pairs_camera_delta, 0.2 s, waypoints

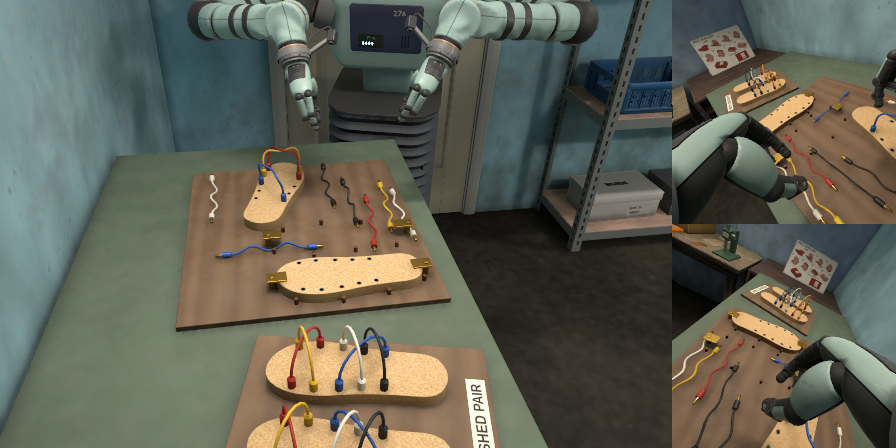R -38 -201 1105, 31 81 50, -10 55 -83, 12, tips 12 22 104, 13 57 105, 5 36 63. L 129 -215 1089, -46 66 59, 13 -61 78, 15, tips 12 -20 105, 13 -58 105, 5 -37 63. Base. Camera 632, 0 -83 -56

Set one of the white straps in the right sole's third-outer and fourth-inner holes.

R: position x=-33 y=-6 z=+7 rotation rx=+1.1 ry=+4.1 rz=+8.2 grip=+1 thumb thumb_x=+0 thumb_y=-1 thumb_z=+0 index index_x=+0 index_y=+0 index_z=+0 middle middle_x=+0 middle_y=+0 middle_z=-1 | L: position x=-20 y=+0 z=-21 rotation rx=+1.1 ry=+6.1 rz=+1.7 grip=+1 thumb thumb_x=+0 thumb_y=+0 thumb_z=+0 index index_x=+0 index_y=+0 index_z=+0 middle middle_x=+0 middle_y=+0 middle_z=-1 | base forward=+0 left=+0 turn_left=+0.0
